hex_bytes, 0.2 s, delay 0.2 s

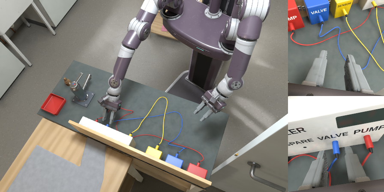R -295 1085 408, -30 70 -65, -91 -1 42, 34. L 170 973 373, -55 75 -37, -56 0 83, 34. Base. Camera 1163, -8 89 44, 100 9 0

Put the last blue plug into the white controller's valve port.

7DD7FB6528008008004F8800800800800800800A2F800800800
